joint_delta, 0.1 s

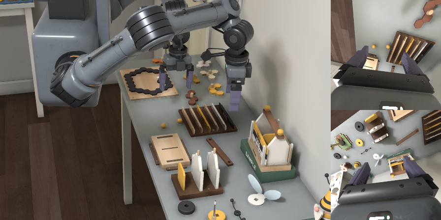R joints 139 24 -126 95 -75 43 152, 503 -179 315, 0 0 -100, 0 100 0, 94. L joints 113 51 -108 136 -74 13 104, 337 190 142, -4 -10 -99, 94 32 -7, 94. Torso joints 523. Base. Camera 309 -1598 1165, 0 85 -53, 100 2 2

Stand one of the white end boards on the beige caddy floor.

R500500500500500501500500 L533479468506499493495500
